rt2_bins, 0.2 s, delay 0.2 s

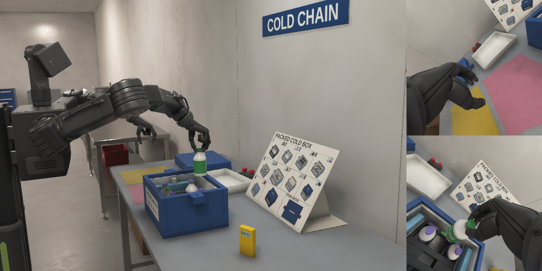R 575 -150 256, 1 0 -100, 100 1 1, 14, tips 13 25 105, 21 53 105, 6 50 105, -8 35 47, -18 35 43. L 462 267 223, 0 0 -100, -100 0 0, 39, tips 12 -14 105, 20 -65 105, 5 -66 105, -8 -34 55, -18 -33 50. Base. Camera 129 -1454 563, 33 93 -18, 94 -34 -4

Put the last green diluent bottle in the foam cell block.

0 128 128 111 128 128 128 255 128 128 128 128 128 128 128 128 128 128 128 128 128 128 128 128 128 128 128 128 128 132 128 128 128 128 128 128 128 128 128 128 128 128 128 128 128 128 128 128
